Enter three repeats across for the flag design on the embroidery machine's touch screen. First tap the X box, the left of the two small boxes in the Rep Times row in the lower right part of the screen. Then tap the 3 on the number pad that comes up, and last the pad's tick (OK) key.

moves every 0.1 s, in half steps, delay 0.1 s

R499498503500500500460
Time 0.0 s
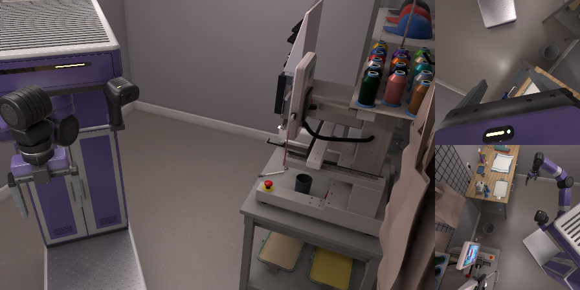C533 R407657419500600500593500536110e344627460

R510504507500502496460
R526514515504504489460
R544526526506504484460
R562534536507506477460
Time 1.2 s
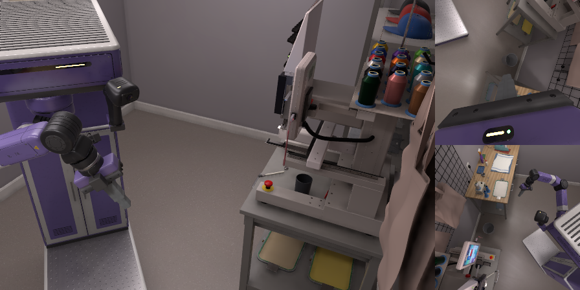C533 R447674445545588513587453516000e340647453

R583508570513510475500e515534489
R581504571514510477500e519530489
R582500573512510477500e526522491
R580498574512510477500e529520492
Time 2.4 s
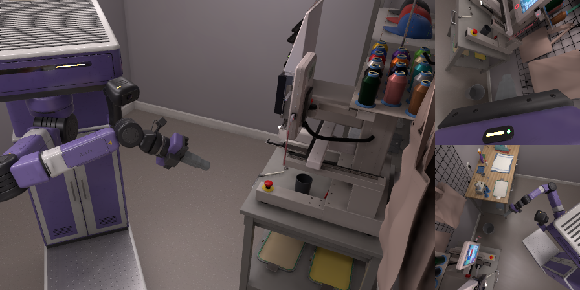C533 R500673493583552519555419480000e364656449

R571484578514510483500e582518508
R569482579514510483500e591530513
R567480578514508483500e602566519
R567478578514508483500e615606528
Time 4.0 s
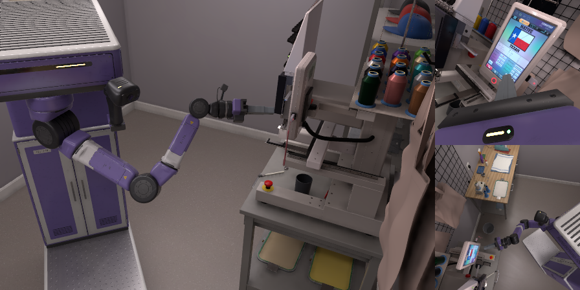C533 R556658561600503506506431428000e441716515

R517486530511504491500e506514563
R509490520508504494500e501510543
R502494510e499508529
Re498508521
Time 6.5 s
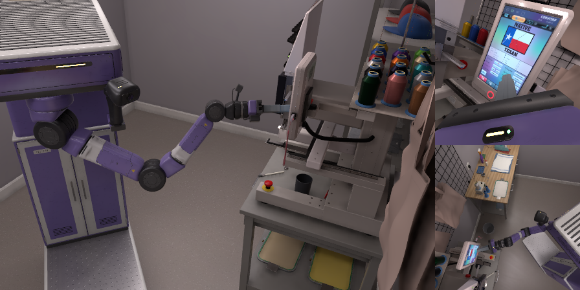C533 R570656560600496504501439421000e444719539

R502496499e501500513
hold
hold
hold
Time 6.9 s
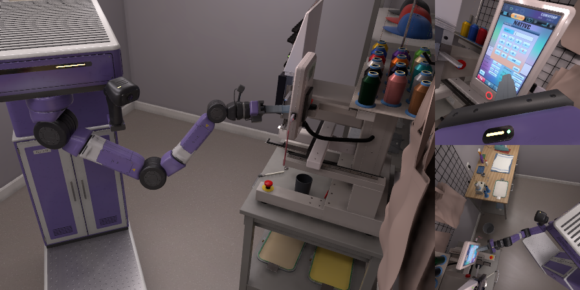C533 R571656560600496504501439421000e444719541

R489496505
R480492509e494510520
R479474516500500500500e499500533
R482450523
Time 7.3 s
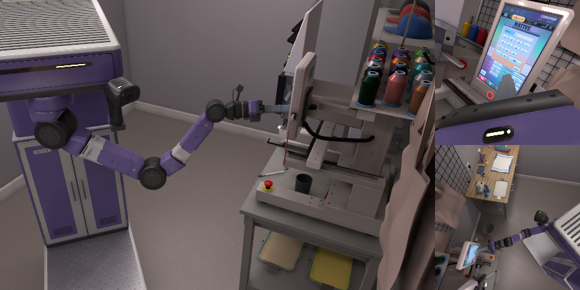C533 R570656561600496504501439421000e444720543

R492428526
R502418523
R509420520
R515432513
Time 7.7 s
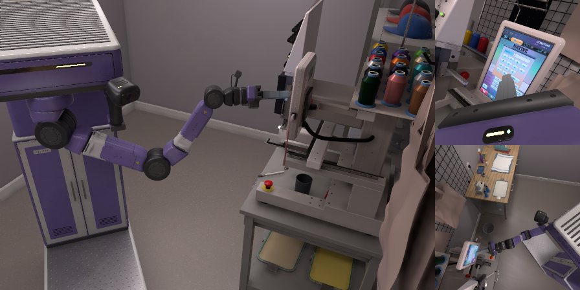C533 R568642566600496504500439421000e448711548

R515456504
R514478498
R515492494
R514494492
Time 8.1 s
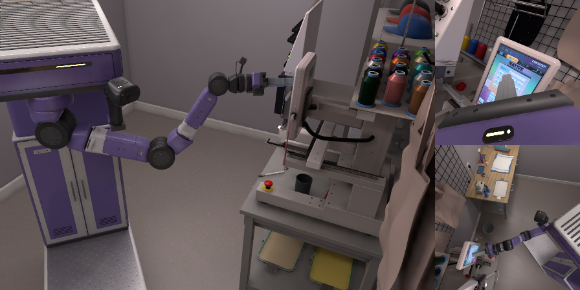C533 R572633567600496504501439421000e452701550

R508496494
hold
hold
R491496504
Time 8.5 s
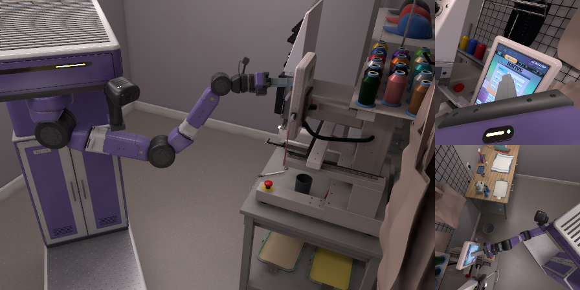C533 R574632566600496504501439421000e452699550

R479500507
R475514507
R477528502e488536492
R487540495e486540489
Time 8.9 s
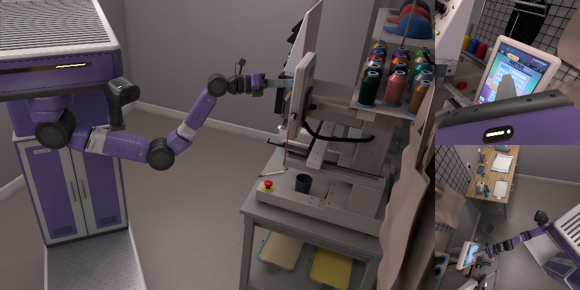C533 R571635568600496504501439421000e451703550

R494542487e487538490
R500530491e490524493
R501512493
R501502497
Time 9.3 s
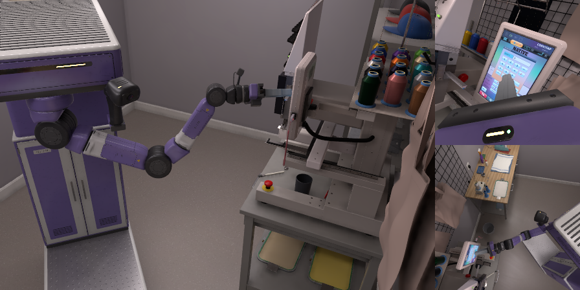C533 R570643566600496504500439421000e448710548

R499500498
hold
hold
R501496497
R505496498
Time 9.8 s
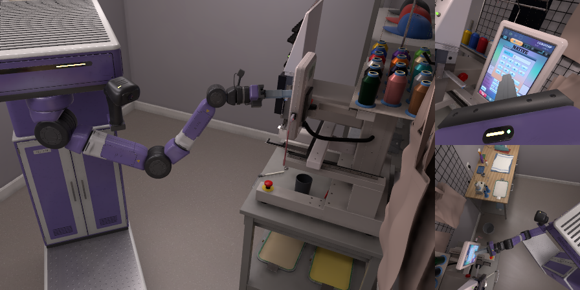C533 R571643565600496504500439421000e448710548

R509496496
R510496493
R508496494
hold
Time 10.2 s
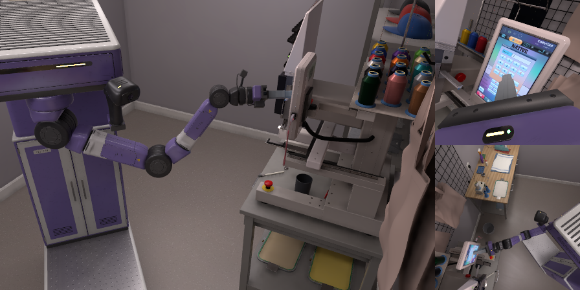C533 R573644564600496504501439421000e449709547

hold
R486496504
R467496510500500500540
R445496513500500500540
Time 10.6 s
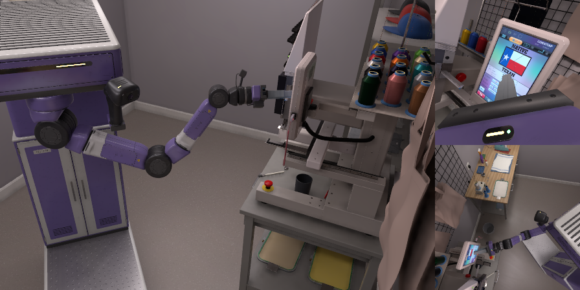C533 R571644565600496504501439421000e449709548

R428498514500500500540
R417498515500500500540
R411498515500500500540e479540503
R414500514500500500540
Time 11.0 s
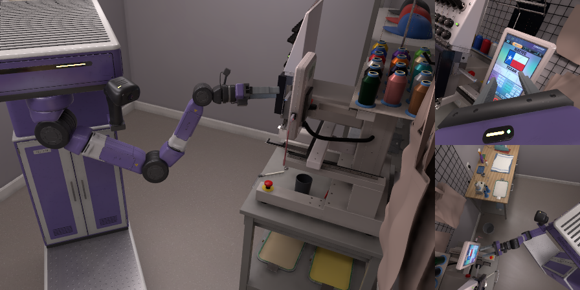C533 R556644568600496504501439421067e445717549

R426500511500500500532
R444498512
R461498506
R479498503
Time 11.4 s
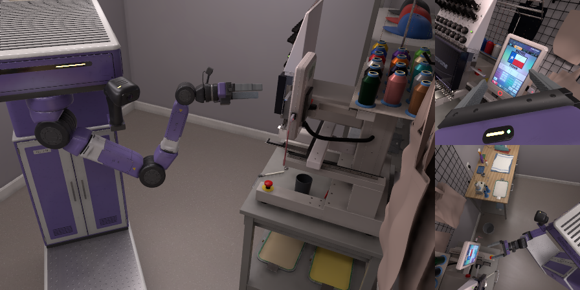C533 R542644570600496504501439421110e441724550

R492498501
hold
hold
hold
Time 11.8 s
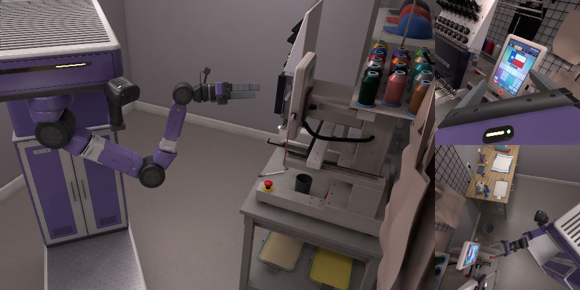C533 R540644570600496504501439421110e441724551

hold
hold
hold
hold
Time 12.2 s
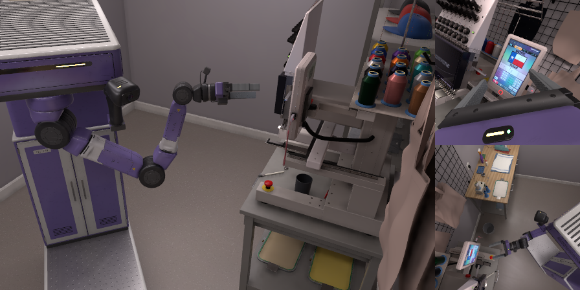C533 R540644570600496504501439421110e441724551

hold
hold
hold
hold
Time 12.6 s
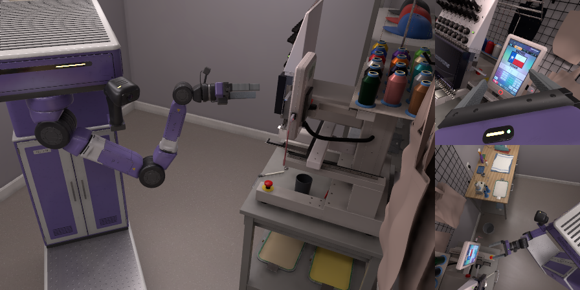C533 R540644570600496504501439421110e441724551

done
